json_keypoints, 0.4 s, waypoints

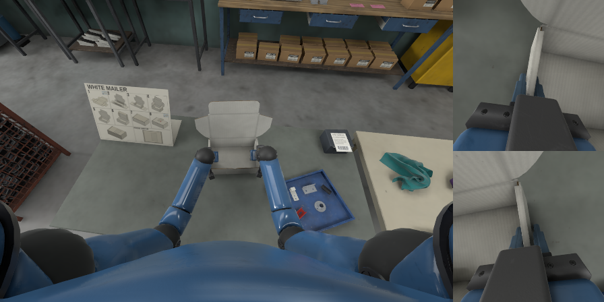R 581 -157 28, 51 1 -86, 3 -100 0, 23. L 569 87 26, 50 1 -87, 3 -100 0, 13. Base. Head 0 58. Camera 98 0 840, 53 0 -85, 0 -100 0
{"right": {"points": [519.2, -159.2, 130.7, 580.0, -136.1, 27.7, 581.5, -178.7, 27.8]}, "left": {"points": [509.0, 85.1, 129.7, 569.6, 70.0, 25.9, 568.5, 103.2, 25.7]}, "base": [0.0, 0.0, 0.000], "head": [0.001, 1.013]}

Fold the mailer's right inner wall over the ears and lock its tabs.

{"right": {"points": [520.2, -159.5, 132.8, 581.1, -131.9, 30.0, 582.7, -182.3, 29.8]}, "left": {"points": [508.5, 83.1, 131.0, 571.1, 58.9, 28.3, 569.5, 110.4, 28.0]}, "base": [0.0, 0.0, -0.001]}
